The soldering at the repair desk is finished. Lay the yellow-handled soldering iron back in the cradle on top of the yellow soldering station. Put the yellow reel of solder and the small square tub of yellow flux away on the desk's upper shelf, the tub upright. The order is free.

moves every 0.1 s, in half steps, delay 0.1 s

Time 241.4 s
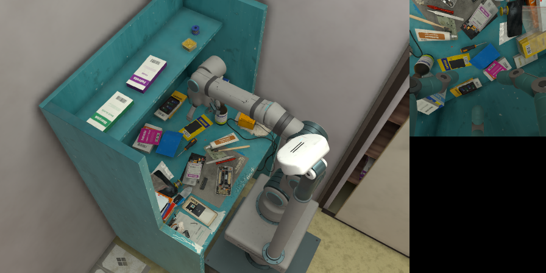C557 R489821492477597508403477501070t500455679i539522679m462522679e579743410

R475586452487510502500
R476586454487512502500
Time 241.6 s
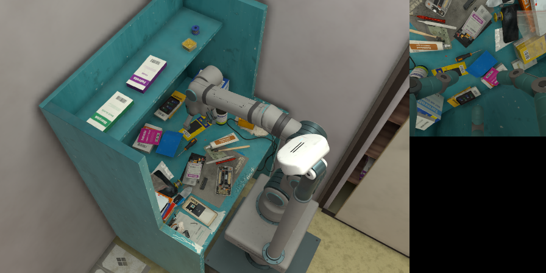C557 R487829488477597505403477504070t500455679i539522679m462522679e578744411

R476586454488512503500
R476586451488510503500
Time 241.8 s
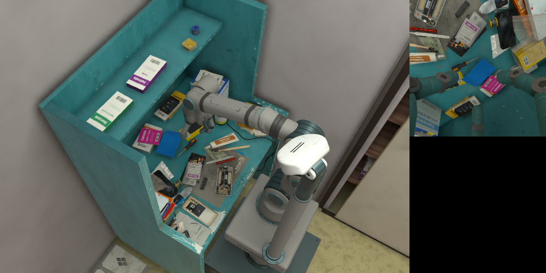C557 R484838483477597501403477510070t500455679i539522679m462522679e577744412

R477586453487510502500
R476586454487512502500
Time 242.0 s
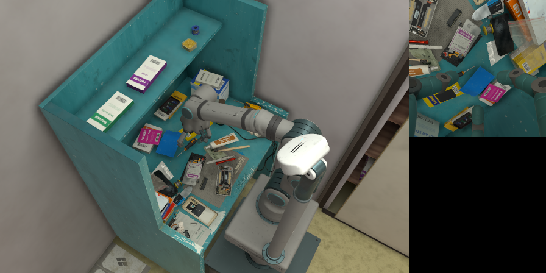C557 R481848477476597498404477515070t500455679i539522679m462522679e575744413

R476586454486512505500
R476584454486510505500
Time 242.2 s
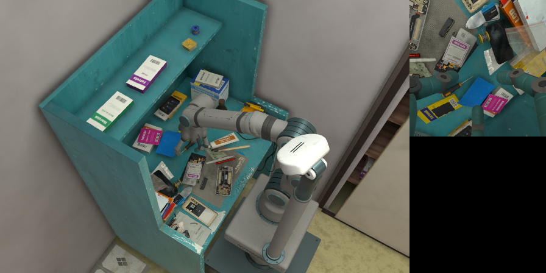C557 R479858472476597494405478521070t500455679i539522679m462522679e571745415

R476586454488510503500
R475586452488510503500
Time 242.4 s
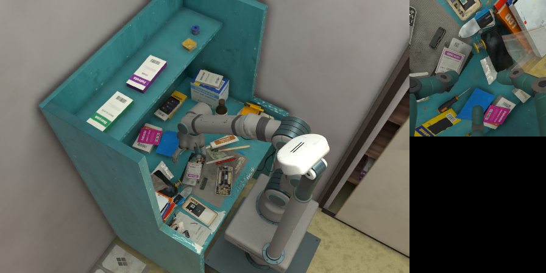C557 R476867467474596490406477526070t500455679i539522679m462522679e567746417

R477578455488510503500
R481568462489510502500
